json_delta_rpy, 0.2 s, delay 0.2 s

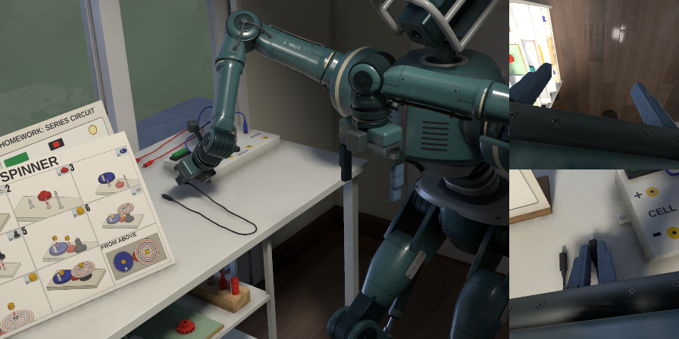R 412 -492 820, 5 -75 -66, -99 -12 6, 10. L 396 130 1007, 0 0 -100, 0 100 0, 110. Base. Camera 1313 988 1615, -55 -72 -41, -78 63 -6

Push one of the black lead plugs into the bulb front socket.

{"right": {"position": {"x": -36.6, "y": -10.8, "z": 38.0}, "rotation": {"roll": 5.0, "pitch": 14.2, "yaw": 9.3}, "grip": 0.00}}
